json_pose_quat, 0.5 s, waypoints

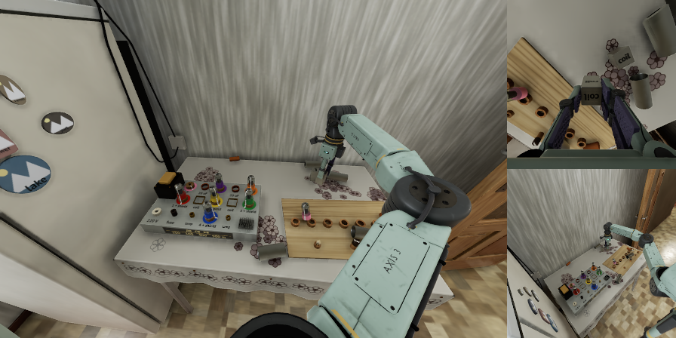R 864 -57 110, 0 0 -100, 93 -38 0, 31. Base. Head 20 38. Camera 237 29 565, 74 27 -62, 34 -94 0
{"arm": {"position": [0.864, -0.057, 0.110], "rotation": [0.001, 0.829, 0.559, 0.002], "gripper": 0.031}, "base": [0.000, 0.000, 0.000], "head": [0.350, 0.663]}

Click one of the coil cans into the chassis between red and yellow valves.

{"arm": {"position": [0.786, 0.068, 0.192], "rotation": [0.002, 0.644, 0.765, 0.000], "gripper": 0.021}}
